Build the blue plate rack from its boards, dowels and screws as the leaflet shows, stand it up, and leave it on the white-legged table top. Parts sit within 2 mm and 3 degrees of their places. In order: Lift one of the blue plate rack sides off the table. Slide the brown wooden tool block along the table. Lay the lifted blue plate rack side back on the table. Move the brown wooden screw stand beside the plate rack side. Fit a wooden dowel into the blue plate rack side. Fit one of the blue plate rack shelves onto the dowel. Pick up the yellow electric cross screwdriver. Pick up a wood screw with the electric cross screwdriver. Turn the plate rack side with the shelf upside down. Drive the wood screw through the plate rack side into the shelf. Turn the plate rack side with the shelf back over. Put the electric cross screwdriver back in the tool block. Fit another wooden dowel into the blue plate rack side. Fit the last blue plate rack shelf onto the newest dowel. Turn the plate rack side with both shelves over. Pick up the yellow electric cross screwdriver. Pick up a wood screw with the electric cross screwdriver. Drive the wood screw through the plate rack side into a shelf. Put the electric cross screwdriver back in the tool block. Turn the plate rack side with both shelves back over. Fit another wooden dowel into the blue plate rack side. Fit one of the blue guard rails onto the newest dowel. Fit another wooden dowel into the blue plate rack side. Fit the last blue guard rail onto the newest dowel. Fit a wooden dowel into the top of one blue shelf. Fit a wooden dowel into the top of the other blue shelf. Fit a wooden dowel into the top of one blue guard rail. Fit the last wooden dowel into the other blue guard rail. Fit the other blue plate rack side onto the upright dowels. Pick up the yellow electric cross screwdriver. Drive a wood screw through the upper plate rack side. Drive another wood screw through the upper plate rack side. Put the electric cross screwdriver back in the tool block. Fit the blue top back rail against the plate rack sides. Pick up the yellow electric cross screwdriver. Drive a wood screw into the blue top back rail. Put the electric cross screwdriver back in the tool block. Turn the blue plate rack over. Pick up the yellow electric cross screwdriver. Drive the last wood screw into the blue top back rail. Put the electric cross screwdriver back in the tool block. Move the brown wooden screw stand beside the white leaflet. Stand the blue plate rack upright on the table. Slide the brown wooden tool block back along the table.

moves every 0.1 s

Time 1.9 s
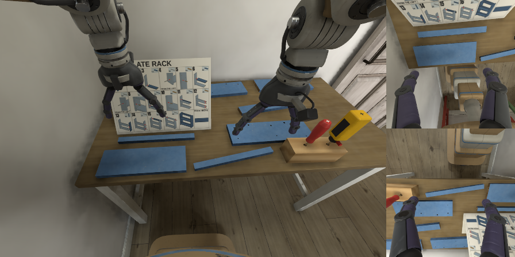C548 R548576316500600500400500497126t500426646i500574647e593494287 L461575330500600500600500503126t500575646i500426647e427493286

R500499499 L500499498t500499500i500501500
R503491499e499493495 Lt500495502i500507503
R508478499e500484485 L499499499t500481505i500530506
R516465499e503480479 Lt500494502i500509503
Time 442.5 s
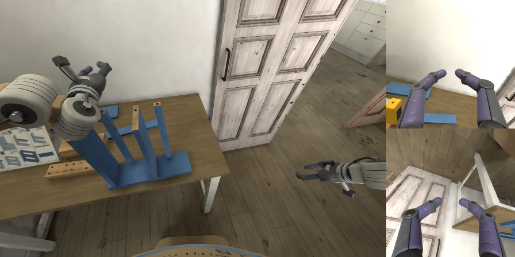C548 R613647323482586547413509451034t500474646i500525646e642553246 L427558363473503596592472526017t500517646i500484647e385544285

B509501511
B518502518
B527504527
B533505533
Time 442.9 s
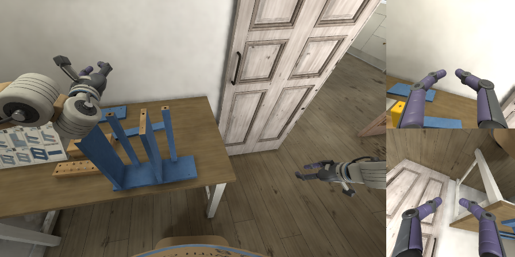C548 R613647324482586548413509451034t500474646i500525646e641554245 L427558364473502596592472526017t500517646i500484647e385544286

B536506536
B533506534
B526504526
B517502517
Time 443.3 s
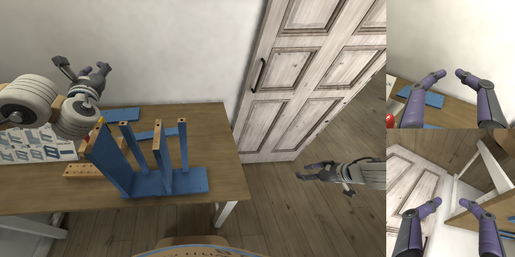C549 R613647323482586547413509451034t500474646i500525646e642553244 L427558363473503596592472526017t500517646i500484647e385545284

hold
hold
hold
hold
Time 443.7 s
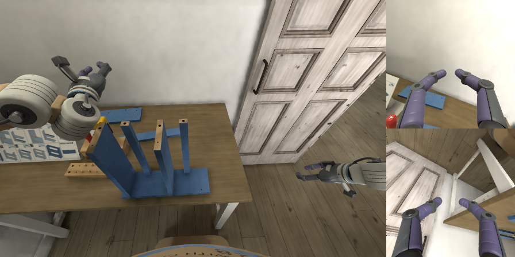C548 R613647323482586548413509451034t500474646i500525646e641553248 L427558363473502596592472526017t500517646i500484647e384545286

hold
hold
hold
hold
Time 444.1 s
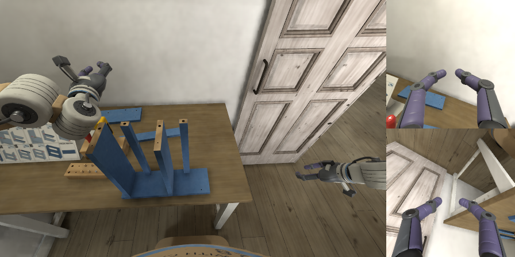C548 R613647324482586548413509451034t500474646i500525646e641553248 L427558363473503596592472526017t500517646i500484647e384544285

L487506494496500498500
L473515491492500496500
L462523487489500495500
L459527486486500494500
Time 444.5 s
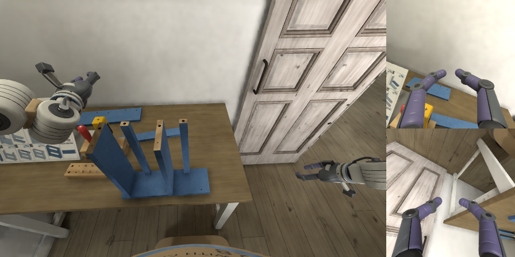C548 R613647324482586548413509451034t500474646i500525646e641553248 L415566360474517595591471530017t500517646i500484647e376546277

L464529486485500494500e480524469
L469528486486499494500e488522477
L471531485485499493500e491509481
L472536484482499492500e492499484
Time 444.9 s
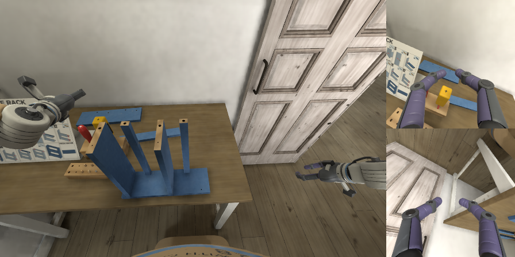C548 R613647324482586548413509451034t500474646i500525646e642553248 L404578355476537590588469536017t500517646i500484647e369553266

L474542482479498491500e493497487
L479544481478497491500
L485545481477497491500
L491546482477498491500
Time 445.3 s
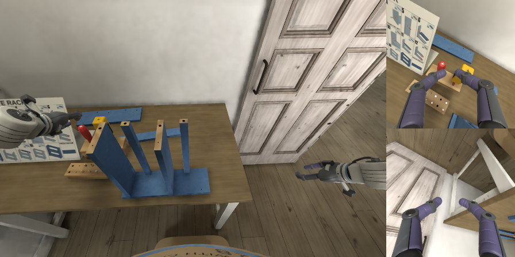C548 R613647324482586548413509451034t500474646i500525646e642553248 L395601346481569569582473550017t500517646i500484647e367552262

L495546482477498491500
L496546482476497491500e507501513
L498545482477497492500e509497517
L498545482477497492500e511501518
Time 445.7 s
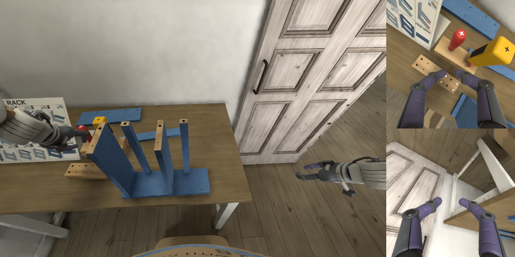C548 R613647324482586548413509451034t500474646i500525646e642553248 L393623338489591541577482561017t500517646i500484647e369553266

L496546482477496492500e514503521
L493547482477496492500e518507523
L491543484479497493500e521509524
L490538485481497495500e524507525
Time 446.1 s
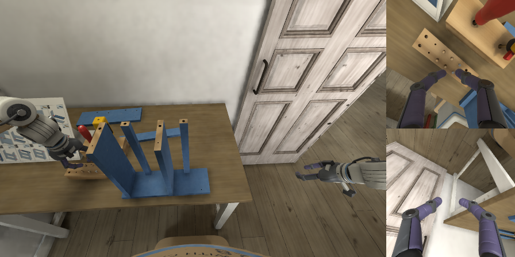C548 R613647324482586548413509451034t500474646i500525646e642553248 L391643330498600508572496569017t500517646i500484647e376556275

L491525490488498497500
L495510495495499499500
hold
L499498499500500500500
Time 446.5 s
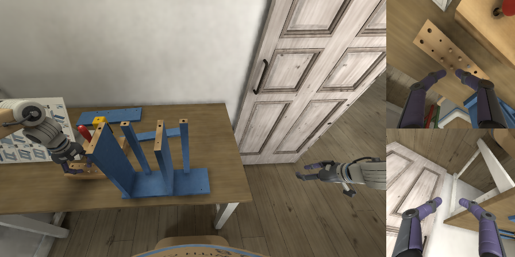C548 R613647323482586548413509451034t500474646i500525646e642553248 L389648328500600500571500570017t500517646i500484647e381557279

hold
hold
L502506499500499500500
L503512500500498501500
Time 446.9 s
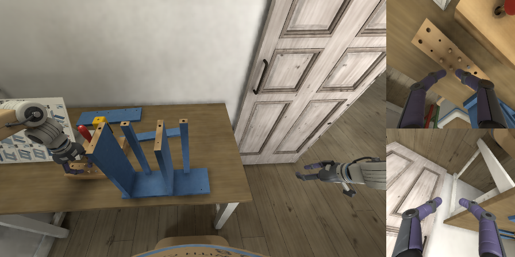C548 R613647324482586548413509451034t500474646i500525646e642553248 L389649328500600500571500571017t500517646i500484647e382558280

L502512500
L500510499
L500508498
L499506498
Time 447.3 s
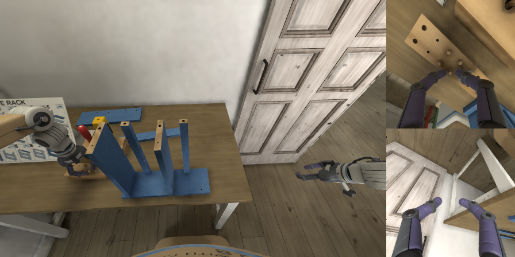C548 R613647323482586548413509451034t500474646i500525646e642553248 L390654328499600500570501571017t500517646i500484647e384560281

hold
L500500499
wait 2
Lt500496500i500505500
hold
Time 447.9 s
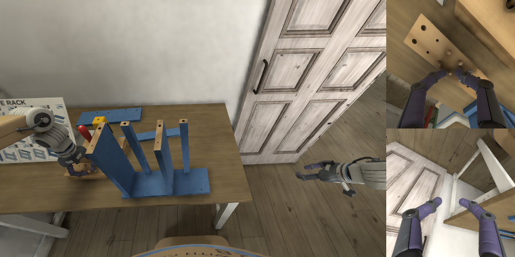C548 R613647324482586548413509451034t500474646i500525646e641553248 L390655328499600500570500571013t500515646i500485647e384561281

Lt500495500i500505500
Lt500495500i500505500
Lt500495500i500499500
Lt500495500
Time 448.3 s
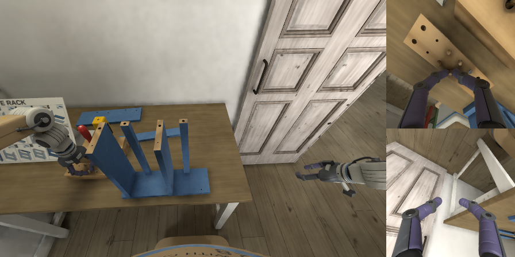C548 R613647324482586548413509451034t500474646i500525646e641553248 L390655328499600500570500571006t500510646i500488647e384561281

Lt500498499i500506498
Lt500494497i500516494
Lt500489494i500523489
Lt500488494
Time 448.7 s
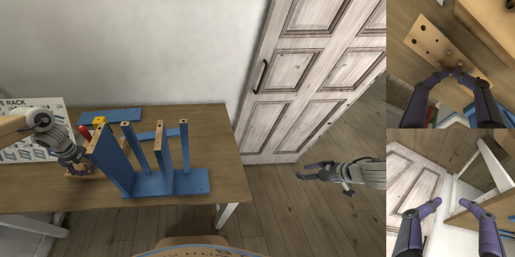C548 R613647324482586548413509451034t500474646i500525646e642553248 L390655328499600500570500571002t500510646i500491646e384561281

Lt500487494
Li500520491
hold
hold
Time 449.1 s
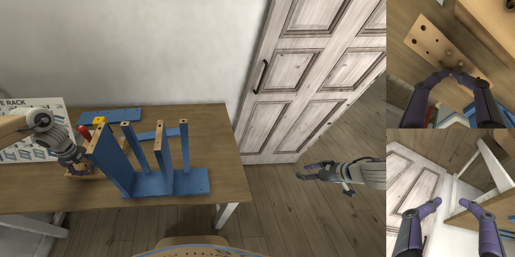C548 R613647324482586548413509451034t500474646i500525646e642553248 L390655328499600500570500571002t500510645i500491646e384561281

hold
hold
L500499499
L500498499
